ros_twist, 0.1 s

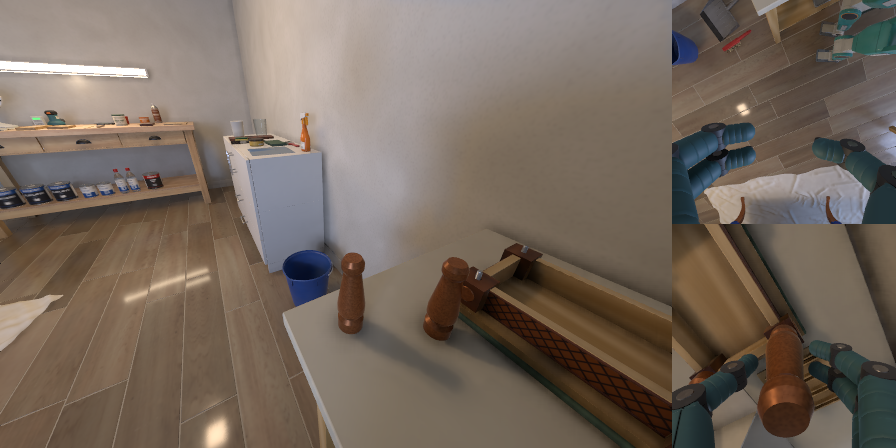R 348 -458 899, 0 -1 -100, 3 -100 1, 48, tips 0 -34 145, 12 32 147, -12 32 147. L 361 302 1105, 0 0 -100, -100 -4 0, 48, tips 0 33 130, 12 -32 131, -12 -32 130. Base. Head 0 28. Camera 199 0 1067, 88 0 -47, 0 -100 0

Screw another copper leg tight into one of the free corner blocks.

right_twist: {linear: {x: 0.000, y: 0.000, z: 0.000}, angular: {x: 0.00, y: 0.00, z: 0.00}}
right_gripper: {position: 0.052}
right_thumb: {thumb_x: 0.000, thumb_y: 0.000, thumb_z: 0.000}
right_index: {index_x: 0.000, index_y: 0.000, index_z: 0.000}
right_middle: {middle_x: 0.000, middle_y: 0.000, middle_z: 0.000}
left_twist: {linear: {x: 0.000, y: 0.000, z: 0.000}, angular: {x: 0.00, y: 0.00, z: 0.00}}
left_gripper: {position: 0.048}
left_thumb: {thumb_x: 0.000, thumb_y: 0.000, thumb_z: 0.000}
left_index: {index_x: 0.000, index_y: 0.000, index_z: 0.000}
left_middle: {middle_x: 0.000, middle_y: 0.000, middle_z: 0.000}
cmd_vel: {linear: {x: 0.000, y: 0.000}, angular: {z: 0.00}}
head: {pan: 0.00, tilt: 0.00}
